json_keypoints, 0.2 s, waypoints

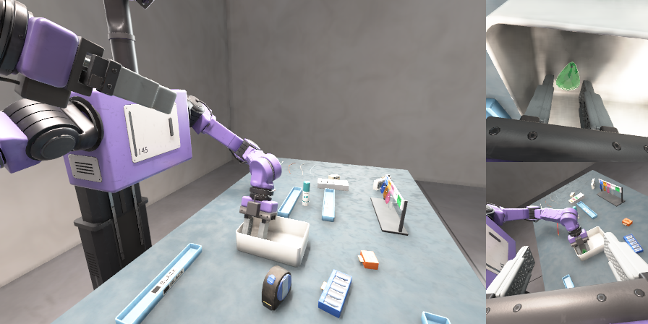R 367 -273 1228, 20 91 -36, 94 -28 -20, 94. L 418 11 820, -5 -37 -93, 99 -14 0, 36. Base. Camera 616 -519 1223, -37 88 -28, 92 38 -2
{"right": {"points": [343.3, -382.4, 1270.8, 313.9, -256.7, 1239.3, 420.8, -289.2, 1216.6]}, "left": {"points": [423.8, 55.9, 931.4, 445.2, 7.1, 820.4, 389.9, 14.9, 820.3]}, "base": [0.0, 0.0, 0.000]}

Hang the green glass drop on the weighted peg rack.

{"right": {"points": [343.6, -382.1, 1270.8, 314.2, -256.5, 1239.4, 421.1, -288.8, 1216.6]}, "left": {"points": [423.5, 56.5, 930.4, 440.9, 8.4, 819.3, 393.5, 15.1, 819.3]}, "base": [0.1, 0.0, 0.000]}
